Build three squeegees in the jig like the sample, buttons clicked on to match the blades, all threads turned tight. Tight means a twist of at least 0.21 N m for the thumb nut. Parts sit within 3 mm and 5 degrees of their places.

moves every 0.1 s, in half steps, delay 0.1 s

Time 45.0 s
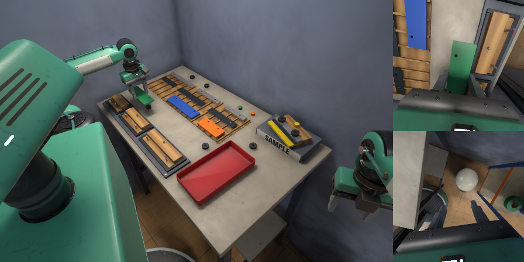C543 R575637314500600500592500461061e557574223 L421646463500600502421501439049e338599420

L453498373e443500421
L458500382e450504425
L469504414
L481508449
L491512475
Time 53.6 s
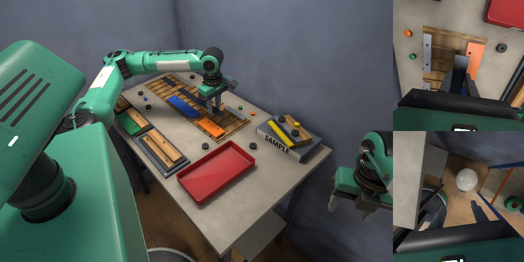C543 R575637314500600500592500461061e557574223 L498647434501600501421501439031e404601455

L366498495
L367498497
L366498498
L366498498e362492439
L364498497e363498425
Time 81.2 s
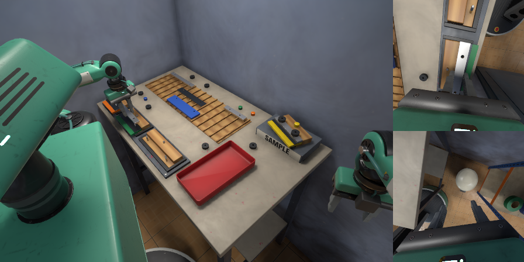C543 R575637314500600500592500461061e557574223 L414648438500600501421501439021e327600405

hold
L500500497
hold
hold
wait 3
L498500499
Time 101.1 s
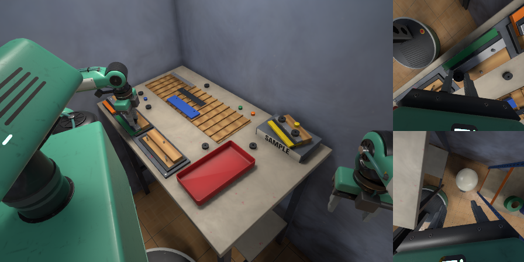C543 R575637314500600500592500461061e557575223 L421652429500600501516499599026e330597409

L498508499
hold
hold
hold
L498498499
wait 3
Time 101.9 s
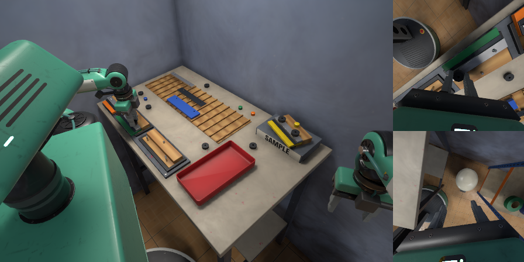C543 R575637314500600500592500461061e557575223 L421652429500600501516499599025e330597409

L498500499500548500505
L498502499500598500500e502502504
L498502499500616500500
L498502499500616500500e500502503
L498502499501616498500e500510500
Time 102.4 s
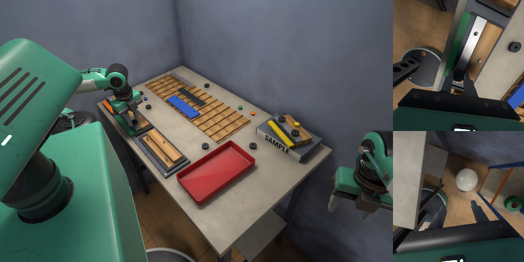C543 R575637314500600500592500461061e557575223 L421652429500600501581499558025e330597410

L498502499501618498500
L498502499500618500500e502500504
L498502499500616500500
L498502499500616500500e500508503
L498502499501618498500
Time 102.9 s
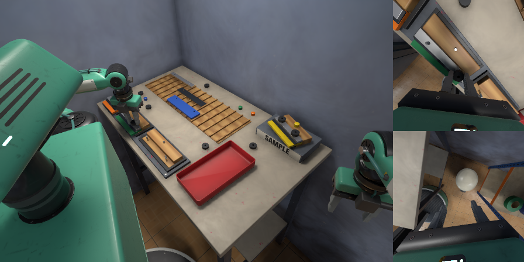C543 R575637314500600500592500461061e557575223 L421653429500600501589501454025e330598409

L498502499501618498500e500506500
L498502499500616500500
L500502497500616500500e502504504
L500502497500618500500
L500502497500618500500e502504504
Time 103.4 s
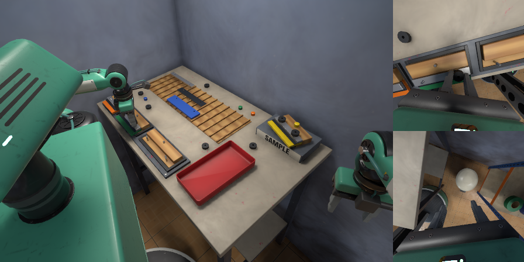C543 R575638314500600500592500461061e557575223 L421653429500600501511501401025e330599409

L500502497500618500500
L500502497500616500500e502504504
L500502497500616500500
L500502497500618500500e500502503
L500502497500618500500
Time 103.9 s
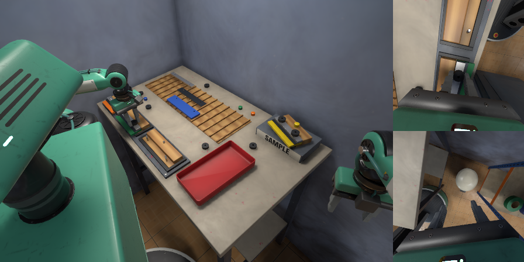C543 R575637314500600500592500461061e557575223 L421653429500600501411501455025e330599410

L500502497498618499500e499506502
L500502497498616499500
L500502497501616498500e502504501
L500502497501618498500e500506500
L500502497500618500500
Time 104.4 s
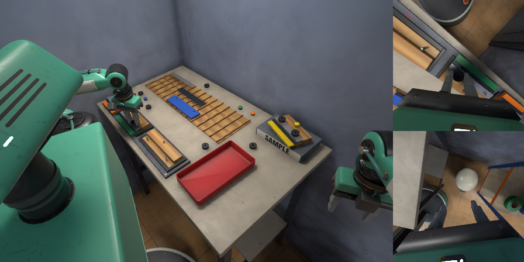C543 R575637314500600500592500461061e557575223 L421653429500600501419499559025e330600410

L500502497500602500510e502502504
L500502497498520499508
L498502499498432499507e502502501
L497500498500392500500e500502500
L498498496500384500500
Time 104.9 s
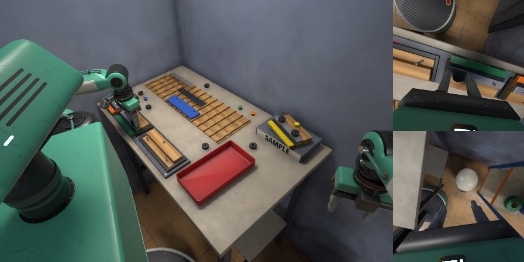C543 R575637314500600500592500461061e557575223 L421653429500600501416500555036e330600409

L500494497500384500500e500500503
L500492497500384500500
L500496497500384500500e500500503
L500498497500384500500
L498498499500384500500e505498504
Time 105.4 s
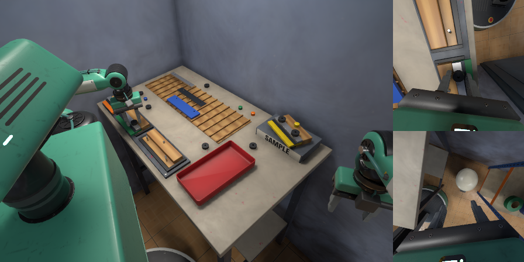C543 R575637314500600500592500461061e557574223 L421653429501600501413501451036e330599409

L498498499499384502500e505502507
L498498499499384502500
L500498497500384500500e500498503
L498498496500384500500
L500498497500384500500e500496503
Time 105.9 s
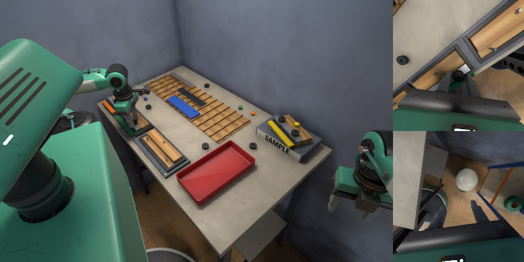C543 R575637314500600500592500461061e557574223 L421653429501600501493501400036e330599409

L498498499500382500500e505500504
L500498497500384500500e500504503
L500498497500384500500
L498498499500384500500e500496503
L498498499500384500500
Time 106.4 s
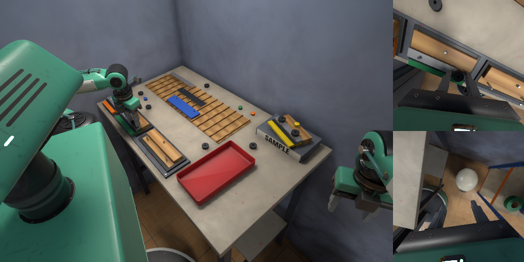C543 R575637314500600500592500461061e557575223 L421653429500600501591500458036e330598409

L500498497500392500500e502500504
L500498497498432499500
L498498499498476499500
L497498498500496500500
hold
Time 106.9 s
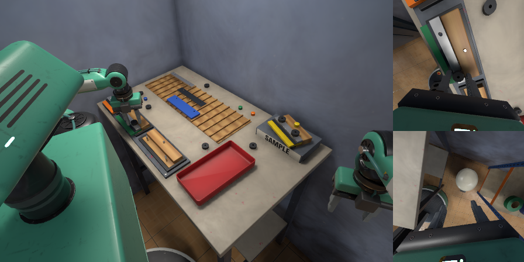C543 R575637314500600500592500461061e557575223 L421653429501600501600499509036e330598409

L500498497
hold
hold
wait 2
L501500498
hold
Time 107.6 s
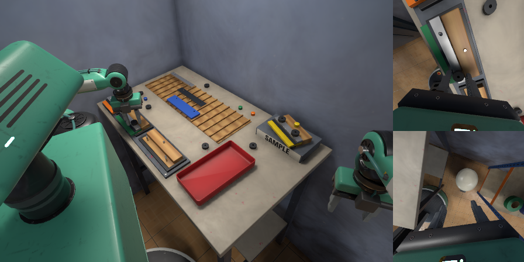C543 R575637314500600500592500461061e557575223 L421653429500600501600500509036e330597409

L498498499
hold
L498498496500474500500
L500498497500428500500e500498503
L500498497500396500500e500504503
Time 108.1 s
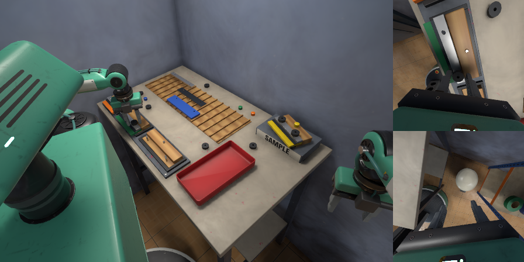C543 R575637314500600500592500461061e557575223 L421653429500600501594499534036e330597410

L498498499500386500500
L498498499500384500500e503494502
L500498497500382500500e505500504
L500498497500436500485
L498498499500530500500
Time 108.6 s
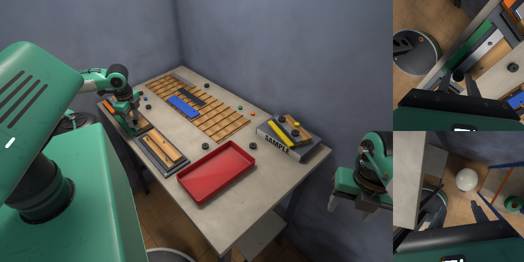C543 R575637314500600500592500461061e557575223 L422653429500600501529499596026e330597410

L498498499500594500500e503502505
L498498499501614498500
L498498499501616498500e502502501
L500498497502616501500e501506506
L500498497500616500500
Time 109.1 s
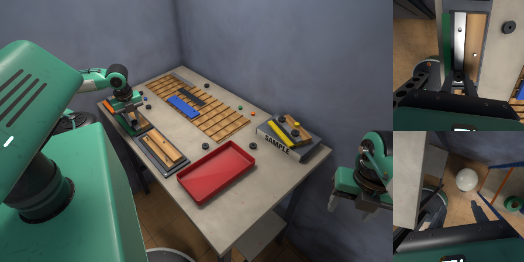C543 R575637314500600500592500461061e557575223 L421653429500600501592499538025e330597409

L500498497500616500500e502502504
L500498497501616498500
L500498497501616498500e502508501
L500498497500618500500
L500498497500618500500e502504504
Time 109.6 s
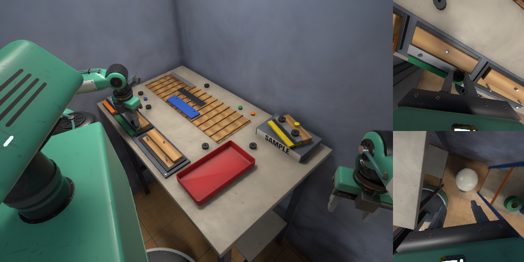C543 R575637314500600500592500461061e557575223 L421653429500600501576501436025e330598409

L500498497501616498500
L500498497501616498500e502506501
L500498497500616500500
L500498497500616500500e503506505
L500498497501616498500
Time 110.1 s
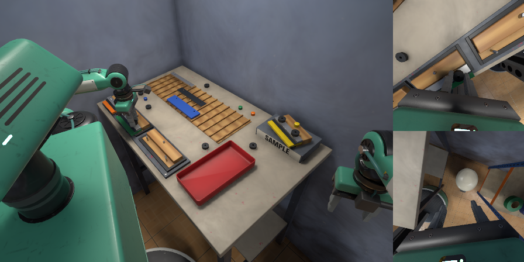C543 R575637314500600500592500461061e557575223 L421653429500600501477501403025e330598410

L500498497501616498500e502504501
L500498497500616500500
L500498497500616500500e503506505
L500498497501616498500
L500498497501618498500e502506501
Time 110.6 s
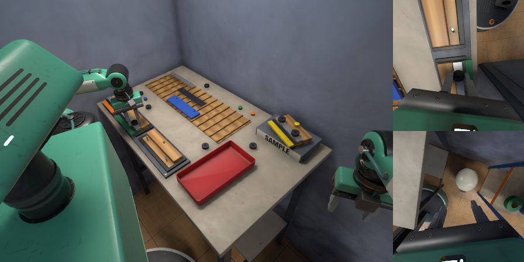C543 R575637314500600500592500461061e557575223 L421653429500600501401500486025e330599410

L498498496500616500500
L498498496498616499500e502502501
L498498496498616499500
L500498497500616500500e502504504
L500498497500564500510
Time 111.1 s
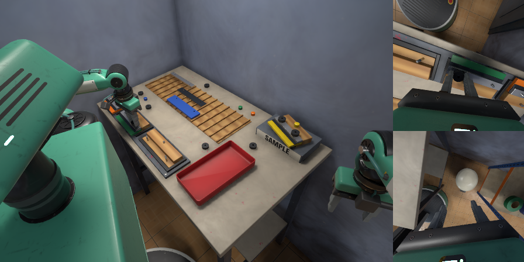C543 R575637314500600500592500461061e557575223 L421653429500600501434499575025e330599410

L500498497498472499508
Re502500501 L498498499500406500500e500498500
L498498499500386500503
L500498497500384500500e500498503
L498498496500384500500e503504502
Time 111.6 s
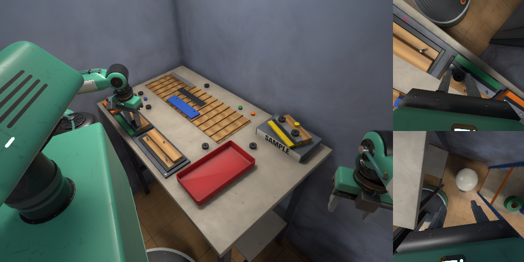C543 R575637314500600500592500461061e557575223 L421653429500600501403500525036e330599410

L498498499500384500500
L498498499500384500500e503496502
L500498497500384500500e500504503
L500498497500384500500
L498498499500384500500e505496504
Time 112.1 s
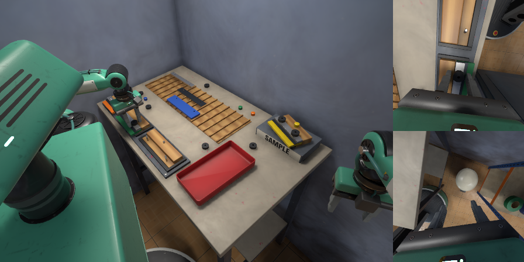C543 R575637314500600500592500461061e557575223 L422653429501600501434501425036e330599409

L498498499500384500500
L500498497500384500500e500502503
L498498496499382502500
L500498497500410500500e502498504
L500498497500456500500
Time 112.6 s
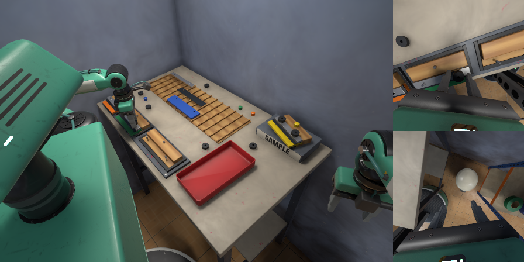C543 R575637314500600500592500461061e557575223 L421653429500600501524501403036e330598409

hold
L498498499
hold
L498498499500474500500
L500498497500428500500e502504504
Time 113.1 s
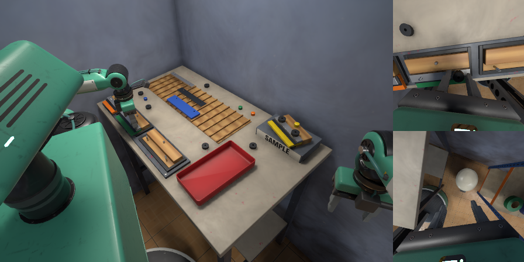C543 R575637314500600500592500461061e557575223 L421653429500600501541501409036e330598410

L500498497500396500500
L500498497500386500500e500500503
L497498498500384500500
L498498499500384500500e503496502
L500498497500384500500e500498503
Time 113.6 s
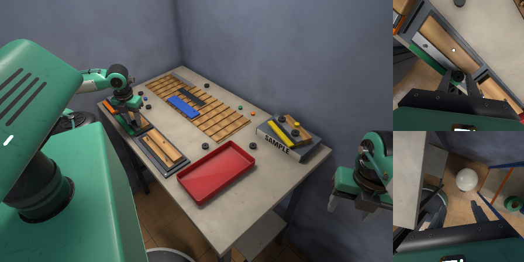C543 R575637314500600500592500461061e557575223 L421653429500600501599500490036e330597410

L500498497500384500500e500500503
L498498499500384500500e499498502
L498498499500384500500e500502503
L500498497500384500500
L500498497500384500500e500496503
